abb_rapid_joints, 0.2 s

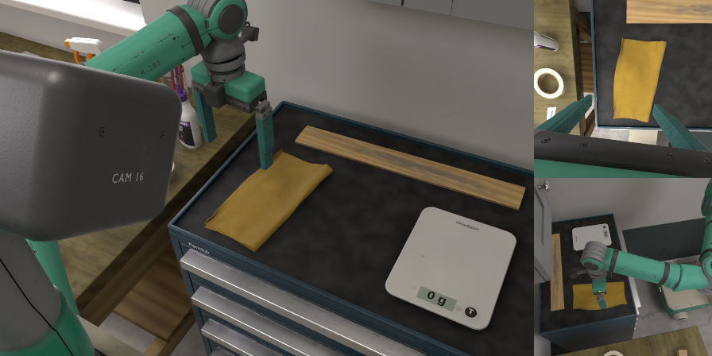R joints -64 97 80 85 -96 -101 -15, 649 265 1098, 0 0 -100, -13 -99 0, 128. Camera 45 -218 1744, 59 42 -69, 51 -86 -8
MoveAbsJ [-64.1,96.6,80.0,85.2,-95.8,-100.6,-15.0], vmax, fine, tool0;
g_MoveTo 127.7;

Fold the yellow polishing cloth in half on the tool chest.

Stop;
